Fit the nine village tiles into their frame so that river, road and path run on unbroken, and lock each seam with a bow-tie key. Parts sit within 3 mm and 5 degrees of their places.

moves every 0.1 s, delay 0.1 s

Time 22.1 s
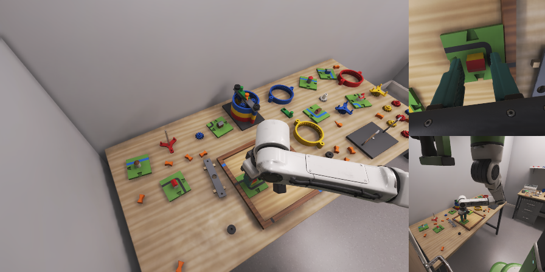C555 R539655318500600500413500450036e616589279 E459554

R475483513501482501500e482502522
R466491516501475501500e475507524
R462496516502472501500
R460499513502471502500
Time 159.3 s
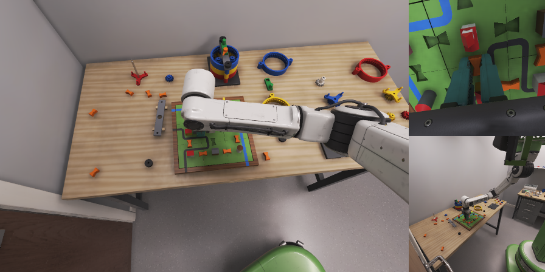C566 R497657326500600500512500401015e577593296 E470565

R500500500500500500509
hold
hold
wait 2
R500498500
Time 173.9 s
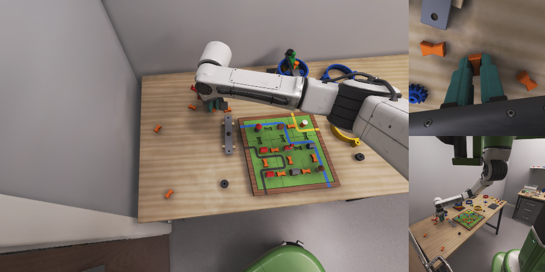C566 R507660352500600500412500453015e577583304 E470565

R502470495500501500500
R503466488500502500500
R508471473500505500500
R516479459499508500500
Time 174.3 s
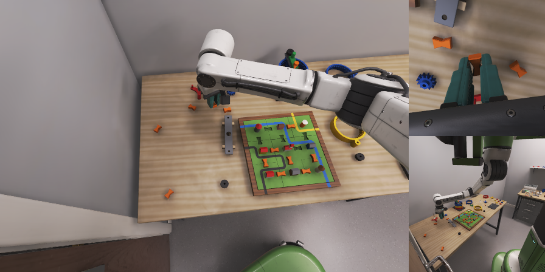C566 R508648350500600501411500455015e581581305 E470565

R525488452499510500500
R533495452499512500500e537515464
R542499458499513500500e541511460
R549500466499512499500
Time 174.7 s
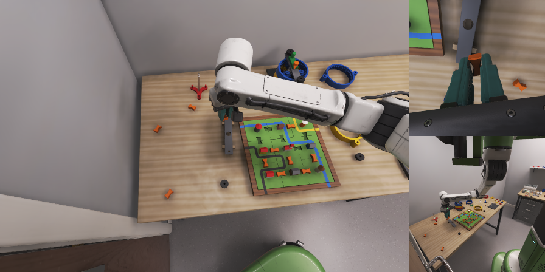C566 R518642331500600501405500468015e596586293 E470565

R552502475499511499500
R550503484500510500500
R540504491500508500500
R526504496499505500500
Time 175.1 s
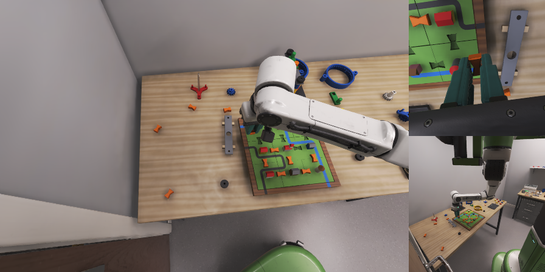C566 R540642320500600501401500484015e613588275 E470565

R513503498
R505501500500501499500e503496500
R501500500
hold
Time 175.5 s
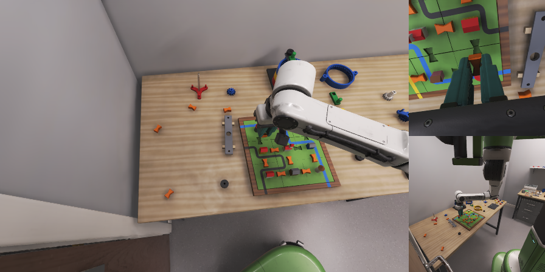C566 R547643319500600500401500489015e617587270 E470565

R500502499
R500512499
R500522498
R500526498
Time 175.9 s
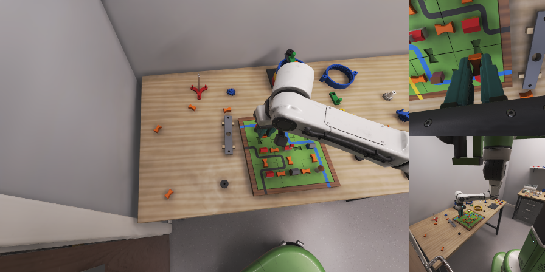C566 R547646319500600500401500489015e617587270 E470565

R501524499
R500518500
R500511500
hold
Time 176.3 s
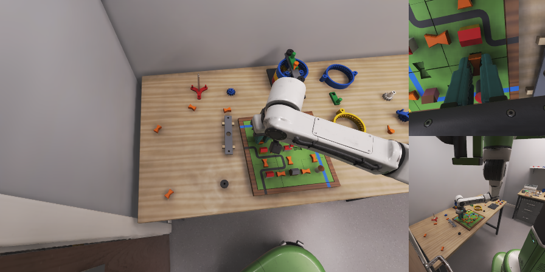C566 R547656318500600500401500489015e615590267 E470565

R500501500
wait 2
R500499500500500500510
R500499500500500500509
hold
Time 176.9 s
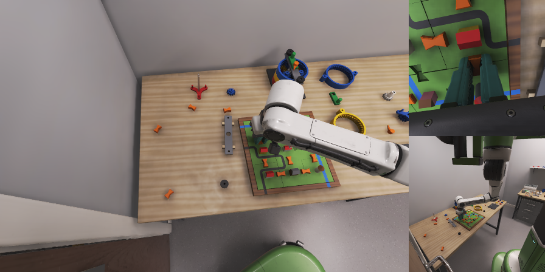C566 R547657318500600500401500489015e615590267 E470565

hold
R500498500e503497503
R500490500
R498481501500499500500
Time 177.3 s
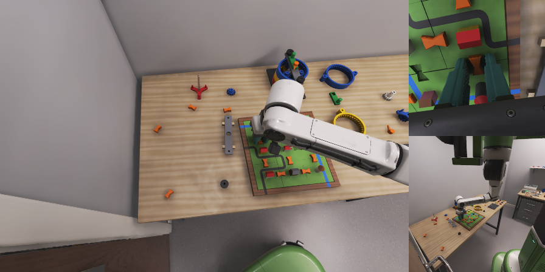C566 R547657318500600500401500489024e615590267 E470565

R488474507500495500500
R478474513500491500500
R466481520500486500500e479493539
R458488526500482500500e471491546
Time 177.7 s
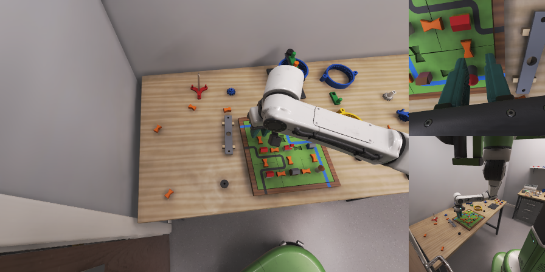C566 R542647321500600501402500482024e613588274 E470565

R453494529500480500500e464491547
R452498528500480500500e461491543
R452500528500480500500e460488540
R453500529500480501500e456493532
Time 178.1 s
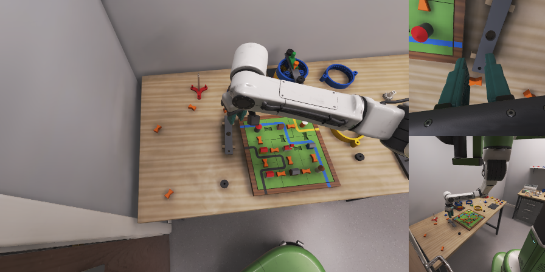C566 R523644333501600500411501455024e598584294 E470565

R453500529500480501500e453497525
R453501529501481501500e452494523
R455504528501482500500e451496517
R461508525501483500500e454496513
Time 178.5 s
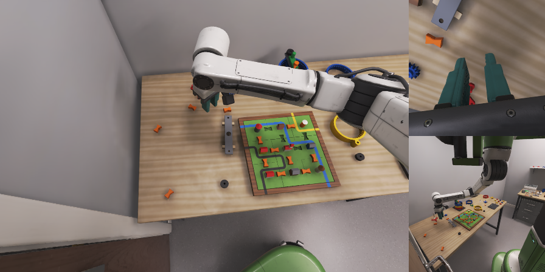C566 R502644345500600500428500431024e578581306 E470565

R473512517501488501500
R486513511501493501500
R495509505
hold
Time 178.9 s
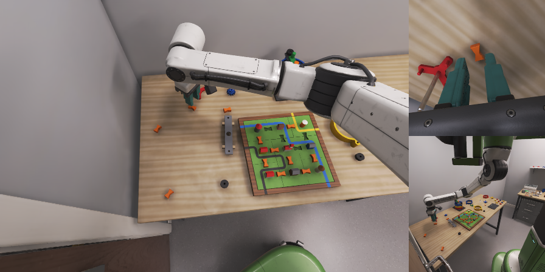C566 R489648353500600500442500419024e563579310 E470565

hold
R500500500
hold
R500503500500497500500
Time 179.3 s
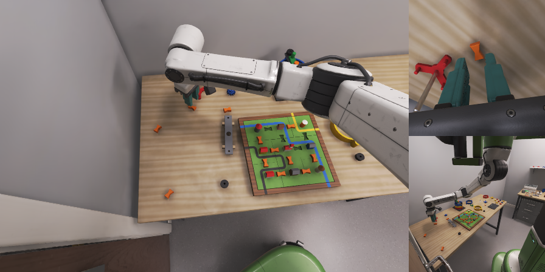C566 R489649353500600500442500418024e563579310 E470565

R501508500500493500500
R500515499500492500500
R500522499500495500500
R500522500500498500500
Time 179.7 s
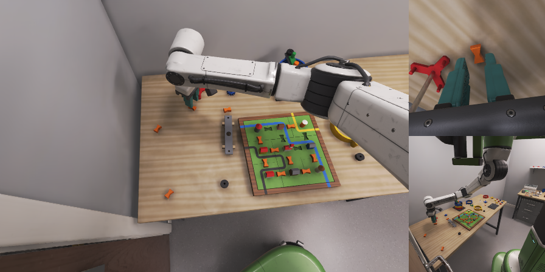C566 R489653353500600500449500414024e562579310 E470565

R500515500
R500508500
hold
hold
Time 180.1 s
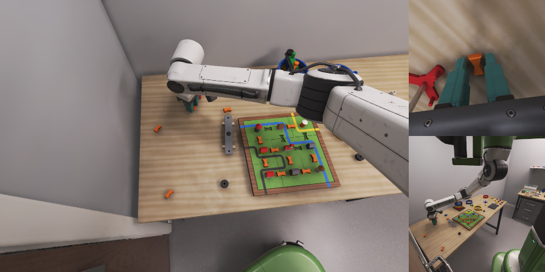C566 R489660353500600500450500413024e560581309 E470565

R500499499500500500485
hold
R500500500
hold
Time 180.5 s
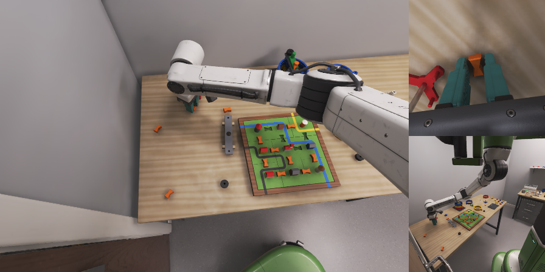C566 R489660353500600500450500413018e560581309 E470565

hold
hold
R500498500
R500490500
R501480500
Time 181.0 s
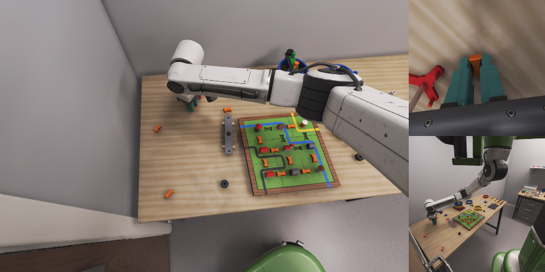C566 R489659353500600500450500413015e560581309 E470565

R503469499500499500500
R507462497500498500500e513500499
R518464493500495500500e522505494
R530472489500492499500e533503493
